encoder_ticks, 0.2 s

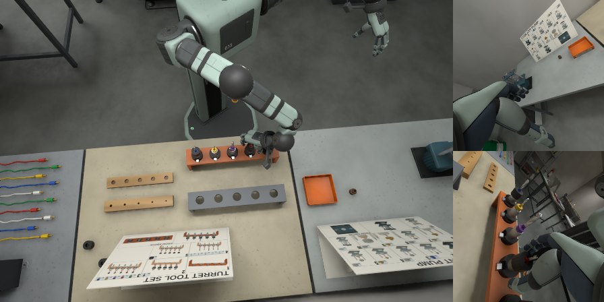R joints 113 -3 31 75 70 -66 128, 436 -158 146, -1 0 -100, -95 -30 1, 54, tips 11 1 104, 20 68 105, 5 68 105, -9 33 55. L joints 156 -14 -59 124 -56 -11 -15, 431 346 353, 0 0 -100, -100 0 0, 81, tips 13 10 103, 18 -89 104, 3 -89 105, -11 -90 102. Torso joints 759. Base. Camera 663 -446 1087, -27 20 -94, 61 80 0
3334,2017,2404,2906,2847,1295,3501,54,11,1,104,20,68,105,5,68,105,-9,33,55,3819,1884,1377,3455,1411,1922,1878,81,13,10,103,18,-89,104,3,-89,105,-11,-90,102,759,0,0,2048

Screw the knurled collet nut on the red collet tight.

3335,2018,2405,2908,2848,1296,3501,49,12,8,105,20,68,105,5,68,105,-9,33,56,3820,1883,1376,3457,1410,1922,1877,81,13,10,103,18,-89,104,3,-89,105,-11,-90,102,759,0,0,2048
